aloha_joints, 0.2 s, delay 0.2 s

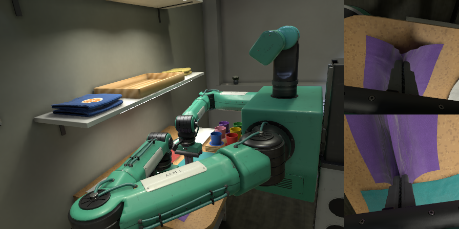R joints 87 15 -91 117 -93 90 11, 408 33 73, 0 0 -100, 100 2 0, 2. L joints 87 59 -91 135 87 -89 -13, 405 228 74, 0 0 -100, 100 2 0, 2. Torso joints 493. Base. Camera -31 801 601, 52 -80 -30, -85 -52 -10
[1.526, 1.025, -1.583, 2.354, 1.518, -1.551, -0.224, 0.02, 1.526, 0.263, -1.584, 2.038, -1.620, 1.567, 0.187, 0.02, 0.493, 0.000, 0.000, 0.000]

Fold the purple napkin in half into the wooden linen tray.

[1.581, 1.016, -1.533, 2.346, 1.615, -1.609, -0.214, 0.00, 1.572, 0.262, -1.533, 2.038, -1.552, 1.605, 0.187, 0.00, 0.493, 0.000, 0.000, 0.000]
